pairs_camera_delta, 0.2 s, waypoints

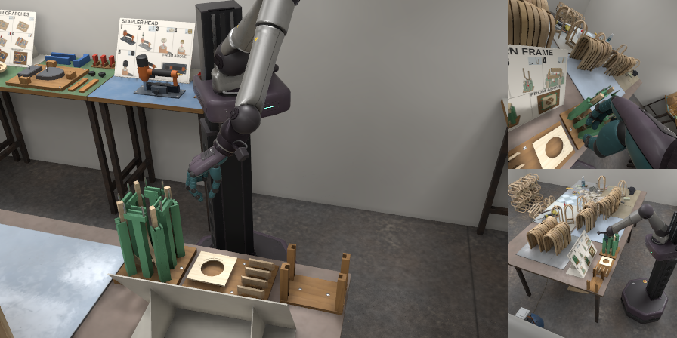R -127 68 1331, 1 83 56, -98 12 -16, 14, tips 15 33 124, 23 62 125, 6 62 125, -10 40 66, -21 39 59. Base. Camera 1086, -2 -83 -55

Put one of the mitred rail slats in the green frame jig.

position x=+38 y=+45 z=-1 rotation rx=-0.8 ry=-17.1 rz=-12.0 grip=+3 thumb thumb_x=+0 thumb_y=-3 thumb_z=+1 index index_x=+0 index_y=+1 index_z=+1 middle middle_x=+0 middle_y=+2 middle_z=+1 ring ring_x=+0 ring_y=+0 ring_z=+0 little little_x=+0 little_y=+0 little_z=+0 | base forward=+0 left=+0 turn_left=+0.0
